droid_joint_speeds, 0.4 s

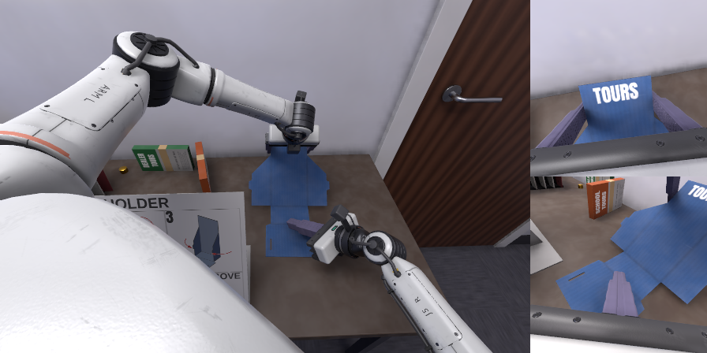R joints 43 -2 -67 59 -100 38 -53, 471 235 778, 9 83 -56, 99 -10 0, 0. L joints 93 40 -121 79 -124 60 97, 646 385 859, 46 39 -80, 64 -77 -1, 112. Torso joints 372. Base. Head 40 45. Camera 132 52 1344, 54 45 -71, 64 -77 0

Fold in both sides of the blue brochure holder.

[0.01, 0.01, -0.01, 0.03, -0.02, 0.01, 0.04, 1.00, 0.33, 0.14, -0.02, 0.67, 0.02, 0.41, 0.26, 0.14, -0.009, 0.000, 0.000, 0.000, 0.00, 0.00]
